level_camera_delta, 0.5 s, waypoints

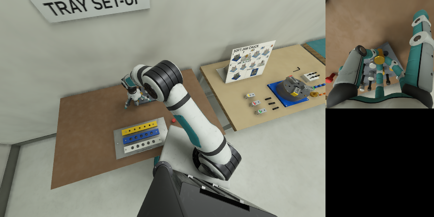R -211 798 425, 0 100 0, -33 0 94, 21, tips 0 -18 145, 101 -33 139, 11 15 146, -12 16 146, -102 -33 139. Base. Head 18 66. Camera 875, 0 91 41, 100 0 0

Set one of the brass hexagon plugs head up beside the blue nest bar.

R560490390500491500485t500520487i491504505m488483488r512485489l506502504 B500500500
